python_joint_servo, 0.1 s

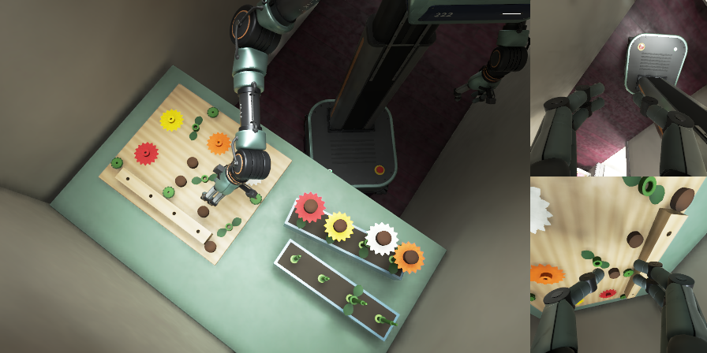R joints -9 42 91 13 -82 33, 380 -582 110, 3 -48 -87, 88 -41 25, 40, tips 0 -29 146, 12 29 147, -12 28 146. L joints -59 3 114 0 -55 93, 55 254 -12, 0 3 -100, 1 -100 -3, 39, tips 0 29 145, 12 -28 147, -12 -28 147. Torso joints 908. Base. Camera 628 -448 1168, -25 1 -97, 2 100 1
right.servo_j([-0.149, 0.735, 1.592, 0.222, -1.435, 0.578])
right.gripper.move(0.040)
right.move_thumb(0.000, -0.029, 0.146)
right.move_index(0.012, 0.029, 0.147)
right.move_middle(-0.012, 0.028, 0.146)
left.servo_j([-1.024, 0.045, 1.986, -0.005, -0.959, 1.623])
left.gripper.move(0.039)
left.move_thumb(0.000, 0.029, 0.145)
left.move_index(0.012, -0.028, 0.147)
left.move_middle(-0.012, -0.028, 0.147)
torso.move(0.908)
base.move(0.000, 0.000, 0.000)

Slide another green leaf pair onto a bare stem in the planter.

right.servo_j([-0.152, 0.724, 1.465, 0.233, -1.400, 0.592])
right.move_middle(-0.012, 0.027, 0.146)
left.gripper.move(0.040)
left.move_thumb(0.000, 0.029, 0.146)
